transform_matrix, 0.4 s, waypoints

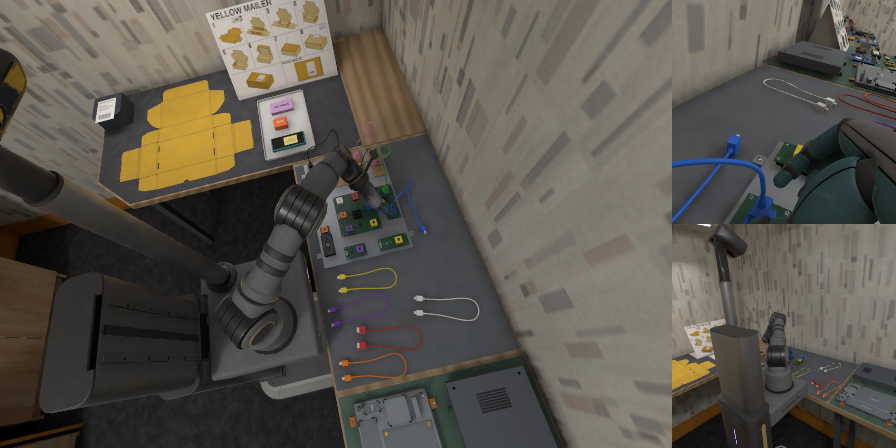R 464 262 56, 58 -7 -81, -1 -100 7, 17, tips 13 19 105, 13 60 106, 6 36 60. Base. Camera 312 -133 903, -2 41 -91, 97 -22 -12
matrix: 0.816 -0.015 0.578 0.464 0.031 -0.997 -0.068 0.262 0.577 0.074 -0.813 0.056; gripper: 0.017; thumb: 0.013 0.019 0.105; index: 0.013 0.060 0.106; middle: 0.006 0.036 0.060
base: 0.000 0.000 0.000

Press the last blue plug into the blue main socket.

matrix: 0.831 0.044 0.554 0.443 0.093 -0.994 -0.061 0.262 0.548 0.102 -0.830 0.090; gripper: 0.022; thumb: 0.013 0.016 0.104; index: 0.013 0.064 0.106; middle: 0.006 0.037 0.062
